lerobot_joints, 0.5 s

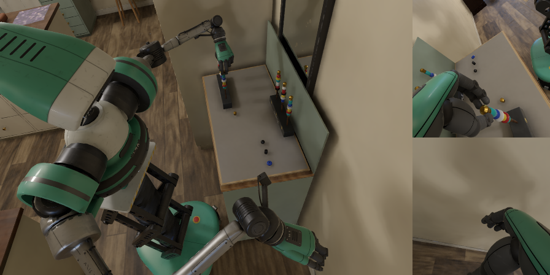R joints 70 41 -57 95 -131 83 -136, 578 -172 1158, 0 0 -100, 100 0 0, 96, tips 15 -12 123, 21 106 124, 4 106 125, -13 107 122, -28 104 102. L joints -37 66 53 67 105 -101 -98, 231 635 1043, 0 0 -100, -47 88 0, 14, tips 17 -32 125, 24 -61 126, 6 -61 125, -10 -42 57, -22 -42 52. Torso joints 393. Base. Camera 505 -377 1865, -25 57 -78, 96 22 -14
{"right_j1.pos": 70.1, "right_j2.pos": 41.4, "right_j3.pos": -57.0, "right_j4.pos": 95.2, "right_j5.pos": -130.6, "right_j6.pos": 83.2, "right_j7.pos": -136.2, "right_grip.pos": 100, "right_thumb_x.pos": 15.0, "right_thumb_y.pos": -12.0, "right_thumb_z.pos": 123.1, "right_index_x.pos": 21.1, "right_index_y.pos": 105.6, "right_index_z.pos": 124.2, "right_middle_x.pos": 3.9, "right_middle_y.pos": 106.3, "right_middle_z.pos": 125.3, "right_ring_x.pos": -12.5, "right_ring_y.pos": 106.7, "right_ring_z.pos": 121.6, "right_little_x.pos": -28.2, "right_little_y.pos": 104.4, "right_little_z.pos": 102.2, "left_j1.pos": -37.2, "left_j2.pos": 65.9, "left_j3.pos": 52.8, "left_j4.pos": 66.7, "left_j5.pos": 104.6, "left_j6.pos": -100.8, "left_j7.pos": -98.4, "left_grip.pos": 15, "left_thumb_x.pos": 17.4, "left_thumb_y.pos": -31.6, "left_thumb_z.pos": 124.8, "left_index_x.pos": 23.9, "left_index_y.pos": -60.8, "left_index_z.pos": 125.6, "left_middle_x.pos": 6.4, "left_middle_y.pos": -60.7, "left_middle_z.pos": 125.0, "left_ring_x.pos": -9.9, "left_ring_y.pos": -41.9, "left_ring_z.pos": 56.6, "left_little_x.pos": -22.2, "left_little_y.pos": -41.6, "left_little_z.pos": 51.6, "t1.pos": 393.4, "forward.pos": 0.0, "left.pos": 0.0, "turn_left.pos": 0.0}

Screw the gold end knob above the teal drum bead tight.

{"right_j1.pos": 70.0, "right_j2.pos": 41.4, "right_j3.pos": -57.1, "right_j4.pos": 95.3, "right_j5.pos": -130.7, "right_j6.pos": 83.1, "right_j7.pos": -136.2, "right_grip.pos": 100, "right_thumb_x.pos": 14.9, "right_thumb_y.pos": -12.0, "right_thumb_z.pos": 123.1, "right_index_x.pos": 21.1, "right_index_y.pos": 105.6, "right_index_z.pos": 124.3, "right_middle_x.pos": 3.9, "right_middle_y.pos": 106.3, "right_middle_z.pos": 125.3, "right_ring_x.pos": -12.6, "right_ring_y.pos": 106.7, "right_ring_z.pos": 121.6, "right_little_x.pos": -28.2, "right_little_y.pos": 104.3, "right_little_z.pos": 102.2, "left_j1.pos": -46.8, "left_j2.pos": 42.6, "left_j3.pos": 68.0, "left_j4.pos": 99.5, "left_j5.pos": 81.7, "left_j6.pos": -72.2, "left_j7.pos": -34.1, "left_grip.pos": 20, "left_thumb_x.pos": 15.3, "left_thumb_y.pos": -29.5, "left_thumb_z.pos": 124.8, "left_index_x.pos": 24.2, "left_index_y.pos": -64.0, "left_index_z.pos": 125.7, "left_middle_x.pos": 6.4, "left_middle_y.pos": -63.7, "left_middle_z.pos": 125.0, "left_ring_x.pos": -9.9, "left_ring_y.pos": -40.9, "left_ring_z.pos": 60.6, "left_little_x.pos": -21.1, "left_little_y.pos": -39.6, "left_little_z.pos": 56.9, "t1.pos": 394.0, "forward.pos": 0.0, "left.pos": 0.0, "turn_left.pos": 0.0}
